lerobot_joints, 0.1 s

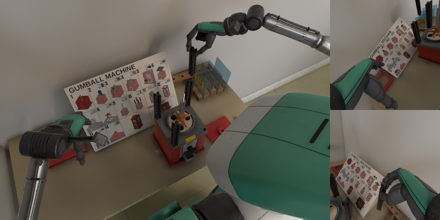R joints 126 66 -101 106 107 -46 24, 556 -159 354, 6 43 -90, 91 34 22, 14, tips 15 32 124, 24 62 125, 7 61 124, -10 42 56, -22 41 51. L joints 119 91 -85 125 97 -74 11, 431 300 317, 0 0 -100, -91 42 0, 96, tips 15 16 121, 21 -108 123, 4 -110 123, -13 -111 119, -28 -108 100. Torso joints 206. Base. Camera 58 255 925, 48 -29 -83, -50 -86 1
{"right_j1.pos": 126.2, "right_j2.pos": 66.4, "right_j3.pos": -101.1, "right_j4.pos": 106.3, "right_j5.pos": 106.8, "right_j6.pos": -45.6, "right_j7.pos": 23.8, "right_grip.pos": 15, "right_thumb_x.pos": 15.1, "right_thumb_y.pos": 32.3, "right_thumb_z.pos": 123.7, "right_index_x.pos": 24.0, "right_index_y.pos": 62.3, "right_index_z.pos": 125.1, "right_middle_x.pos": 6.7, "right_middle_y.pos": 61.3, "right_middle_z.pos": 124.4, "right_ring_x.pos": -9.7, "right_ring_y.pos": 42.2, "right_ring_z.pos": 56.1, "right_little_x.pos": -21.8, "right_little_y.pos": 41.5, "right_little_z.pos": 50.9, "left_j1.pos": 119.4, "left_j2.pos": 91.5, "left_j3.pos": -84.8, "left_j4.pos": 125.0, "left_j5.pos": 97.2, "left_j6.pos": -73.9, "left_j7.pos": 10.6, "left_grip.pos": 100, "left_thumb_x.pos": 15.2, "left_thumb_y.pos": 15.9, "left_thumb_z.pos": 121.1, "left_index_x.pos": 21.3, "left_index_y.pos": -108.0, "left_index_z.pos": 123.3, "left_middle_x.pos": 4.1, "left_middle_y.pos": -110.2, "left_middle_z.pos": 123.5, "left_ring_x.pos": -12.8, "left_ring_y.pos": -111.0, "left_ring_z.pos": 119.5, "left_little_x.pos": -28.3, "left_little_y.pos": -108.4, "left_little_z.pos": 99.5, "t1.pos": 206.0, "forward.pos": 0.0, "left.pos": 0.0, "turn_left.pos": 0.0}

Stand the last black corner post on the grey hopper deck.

{"right_j1.pos": 126.2, "right_j2.pos": 68.6, "right_j3.pos": -97.0, "right_j4.pos": 109.4, "right_j5.pos": 119.2, "right_j6.pos": -53.1, "right_j7.pos": 9.6, "right_grip.pos": 0, "right_thumb_x.pos": 18.1, "right_thumb_y.pos": 58.3, "right_thumb_z.pos": 113.6, "right_index_x.pos": 21.5, "right_index_y.pos": 48.9, "right_index_z.pos": 120.3, "right_middle_x.pos": 5.7, "right_middle_y.pos": 49.7, "right_middle_z.pos": 119.2, "right_ring_x.pos": -9.8, "right_ring_y.pos": 41.9, "right_ring_z.pos": 56.1, "right_little_x.pos": -21.4, "right_little_y.pos": 41.1, "right_little_z.pos": 51.2, "left_j1.pos": 119.5, "left_j2.pos": 91.4, "left_j3.pos": -84.7, "left_j4.pos": 125.0, "left_j5.pos": 97.3, "left_j6.pos": -74.0, "left_j7.pos": 10.7, "left_grip.pos": 100, "left_thumb_x.pos": 15.6, "left_thumb_y.pos": 16.1, "left_thumb_z.pos": 121.0, "left_index_x.pos": 21.6, "left_index_y.pos": -112.0, "left_index_z.pos": 120.7, "left_middle_x.pos": 4.2, "left_middle_y.pos": -110.4, "left_middle_z.pos": 123.5, "left_ring_x.pos": -12.7, "left_ring_y.pos": -111.1, "left_ring_z.pos": 119.4, "left_little_x.pos": -28.3, "left_little_y.pos": -108.5, "left_little_z.pos": 99.4, "t1.pos": 204.8, "forward.pos": 0.1, "left.pos": -0.1, "turn_left.pos": 0.0}
